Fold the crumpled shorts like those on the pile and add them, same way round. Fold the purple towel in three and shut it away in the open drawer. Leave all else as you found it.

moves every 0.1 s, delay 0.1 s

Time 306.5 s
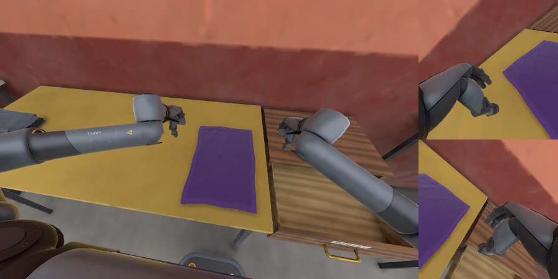C549 R570613348501600509516491598051t517513624i527580625m506581625r484581621e615589246 L467613364502600509484509402051t517487624i527419625m506419625r484420621e384560287 E509549

E489505
E473512
E463517
E468515
hold
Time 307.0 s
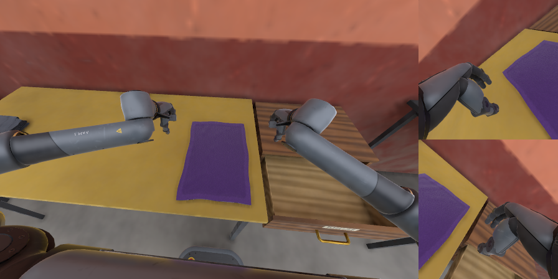C551 R560612354501600509507491599051t517513624i527580625m506581625r484581621e613588256 L455613362501600509492509401051t517487624i527419625m506419625r484420621e380559278 E504551

hold
hold
hold
hold
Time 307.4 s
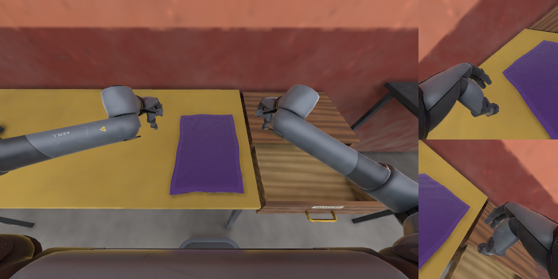C553 R551612358500600509501491600051t517513624i527580625m506581625r484581621e611588264 L447612359500600509499509400051t517487624i527419625m506419625r484420621e377559270 E500553

hold
R497501504 L502501504
R494501508 L504501508
R492502511 L505503511
R491504513 L506504513499500500500
R490505515 L507504515
